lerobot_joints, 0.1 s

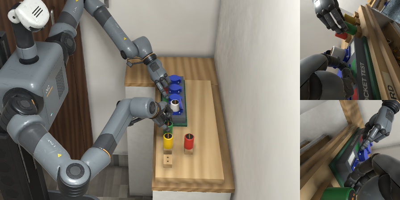R joints 59 50 -61 120 60 -49 -25, 548 42 98, 53 6 -85, -12 99 0, 32, tips 17 22 124, 26 71 125, 6 70 125, -13 40 66. L joints 30 112 -51 136 86 -7 -29, 511 288 78, 49 5 -87, -40 90 -17, 0, tips 35 -77 95, 30 -110 121, 6 -40 64, -13 -38 59. Torso joints 637. Base. Camera 647 -1120 1175, -11 77 -63, 99 15 1
{"right_j1.pos": 59.3, "right_j2.pos": 50.4, "right_j3.pos": -61.2, "right_j4.pos": 120.2, "right_j5.pos": 60.2, "right_j6.pos": -49.2, "right_j7.pos": -24.7, "right_grip.pos": 34, "right_thumb_x.pos": 16.8, "right_thumb_y.pos": 21.7, "right_thumb_z.pos": 123.9, "right_index_x.pos": 25.7, "right_index_y.pos": 71.0, "right_index_z.pos": 125.1, "right_middle_x.pos": 5.6, "right_middle_y.pos": 70.2, "right_middle_z.pos": 125.1, "right_ring_x.pos": -13.1, "right_ring_y.pos": 40.1, "right_ring_z.pos": 66.4, "left_j1.pos": 29.6, "left_j2.pos": 112.1, "left_j3.pos": -51.1, "left_j4.pos": 135.7, "left_j5.pos": 85.8, "left_j6.pos": -6.8, "left_j7.pos": -29.3, "left_grip.pos": 0, "left_thumb_x.pos": 35.1, "left_thumb_y.pos": -77.4, "left_thumb_z.pos": 94.7, "left_index_x.pos": 29.5, "left_index_y.pos": -109.7, "left_index_z.pos": 120.5, "left_middle_x.pos": 5.6, "left_middle_y.pos": -40.2, "left_middle_z.pos": 64.4, "left_ring_x.pos": -13.0, "left_ring_y.pos": -37.7, "left_ring_z.pos": 59.4, "t1.pos": 636.7, "forward.pos": 0.0, "left.pos": 0.0, "turn_left.pos": 0.0}

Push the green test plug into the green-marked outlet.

{"right_j1.pos": 58.7, "right_j2.pos": 50.1, "right_j3.pos": -61.7, "right_j4.pos": 119.8, "right_j5.pos": 59.5, "right_j6.pos": -48.7, "right_j7.pos": -25.0, "right_grip.pos": 17, "right_thumb_x.pos": 17.7, "right_thumb_y.pos": 31.2, "right_thumb_z.pos": 122.5, "right_index_x.pos": 25.4, "right_index_y.pos": 65.5, "right_index_z.pos": 124.9, "right_middle_x.pos": 5.6, "right_middle_y.pos": 64.3, "right_middle_z.pos": 123.6, "right_ring_x.pos": -13.2, "right_ring_y.pos": 40.0, "right_ring_z.pos": 66.2, "left_j1.pos": 30.9, "left_j2.pos": 111.8, "left_j3.pos": -50.4, "left_j4.pos": 135.2, "left_j5.pos": 90.5, "left_j6.pos": -8.4, "left_j7.pos": -32.8, "left_grip.pos": 0, "left_thumb_x.pos": 35.7, "left_thumb_y.pos": -77.4, "left_thumb_z.pos": 94.9, "left_index_x.pos": 29.5, "left_index_y.pos": -110.5, "left_index_z.pos": 120.6, "left_middle_x.pos": 5.6, "left_middle_y.pos": -40.2, "left_middle_z.pos": 65.1, "left_ring_x.pos": -12.5, "left_ring_y.pos": -37.7, "left_ring_z.pos": 60.0, "t1.pos": 636.7, "forward.pos": 0.0, "left.pos": 0.0, "turn_left.pos": 0.0}
